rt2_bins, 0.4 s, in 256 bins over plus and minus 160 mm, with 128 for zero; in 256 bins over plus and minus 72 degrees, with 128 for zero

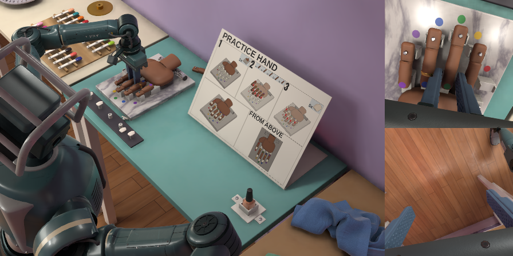R 58 -589 950, 0 0 -100, 0 100 0, 110. L 405 471 838, -1 1 -100, -26 96 1, 22. Base. Camera 32 -912 2045, 27 65 -72, 91 -41 -3

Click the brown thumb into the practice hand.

0 128 128 128 128 128 128 0 135 127 156 129 129 141 204 128 128 128
